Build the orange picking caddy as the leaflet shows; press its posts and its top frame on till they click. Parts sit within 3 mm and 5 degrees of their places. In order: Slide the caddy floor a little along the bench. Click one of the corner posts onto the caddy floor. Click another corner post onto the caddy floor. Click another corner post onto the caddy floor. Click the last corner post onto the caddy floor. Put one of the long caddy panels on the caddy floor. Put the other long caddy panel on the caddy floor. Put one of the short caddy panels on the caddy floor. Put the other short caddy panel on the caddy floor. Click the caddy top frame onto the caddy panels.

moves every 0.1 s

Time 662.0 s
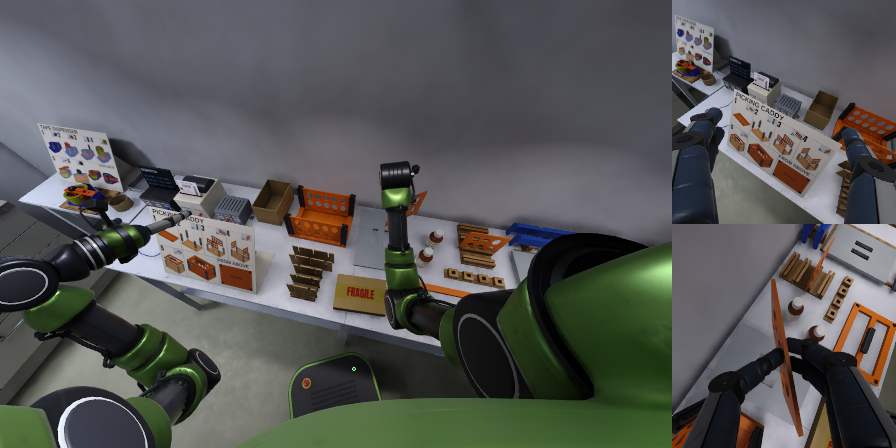C554 R559650383555582511538487408000t500494643i512508646m488508646e545652290 L388609330480553582597500524126t500575645i512426647m488426647e416652250

R434500516500485500500
R434499516500485501500
R435499516500485501500
R435499516500485501500
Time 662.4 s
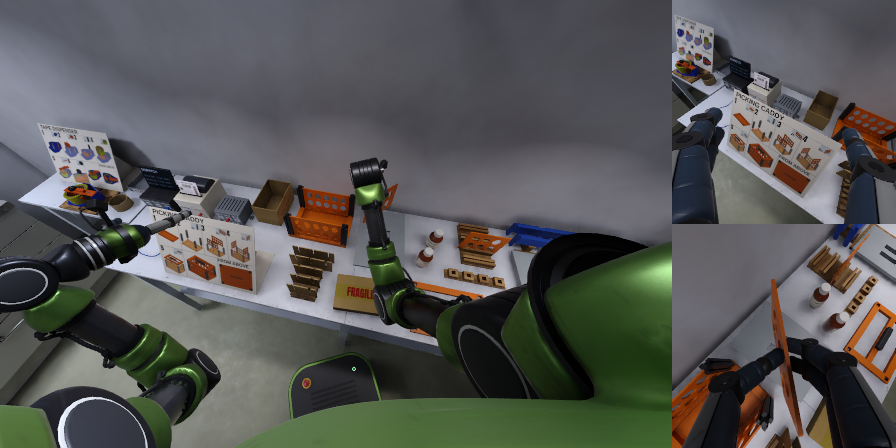C554 R536650389553583520554486417000t500494643i512508646m488508646e538650293 L388609330480553582597500524126t500575645i512426647m488426647e416652250

R435499516500485501500
R435499516500485501500
R435499516501485501500
R435499516501485501500
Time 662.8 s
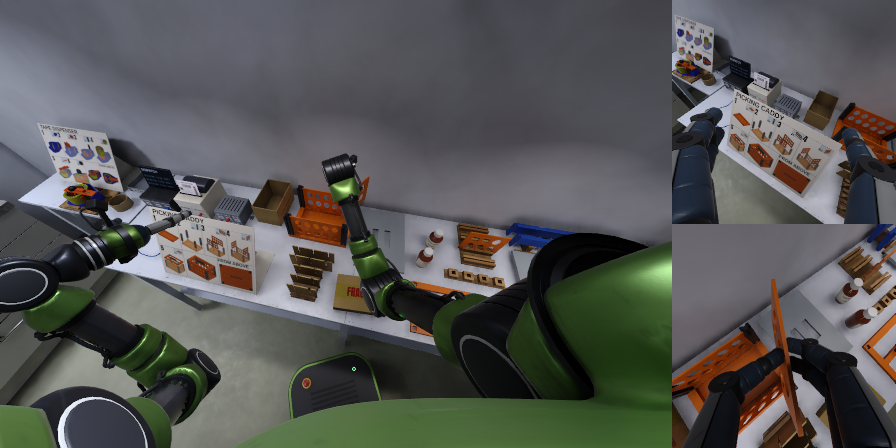C554 R513650395548583529568486428000t500494643i512508646m488508646e530646298 L388609330480553582597500524126t500575645i512426647m488426647e416652250

R435499515500485501500
R436498516500484501500
R436498516500484500500i500473483
R436499516500485500500
